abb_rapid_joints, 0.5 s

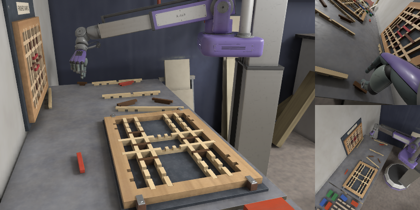R joints 0 79 259 38 -81 -97, 760 115 857, 0 0 -100, -1 100 0, 8, tips 15 29 122, 15 66 123, 6 36 86, -9 31 79, -18 32 70. Torso joints 700. Base. Camera 293 1492 1202, 5 -94 -34, -100 -5 0
MoveAbsJ [-0.2,79.0,258.6,37.7,-81.4,-97.0], vmax, fine, tool0;
g_MoveTo 7.6;
Set_thumb [15.1,28.8,121.6];
Set_index [15.3,66.4,122.8];
Set_middle [6.3,36.4,86.4];
Set_ring [-8.7,31.3,78.5];
Set_little [-17.9,32.1,69.9];
Set_torso [699.9];
Set_base [0.0,0.0,0.0];

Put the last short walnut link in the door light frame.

MoveAbsJ [1.3,78.0,277.4,37.5,-81.3,-98.4], vmax, fine, tool0;
g_MoveTo 7.3;
Set_thumb [15.2,28.6,121.7];
Set_index [15.2,66.2,123.4];
Set_middle [6.4,36.4,85.9];
Set_ring [-8.8,31.4,77.6];
Set_little [-17.8,32.3,70.6];
Set_base [0.0,0.1,0.0];
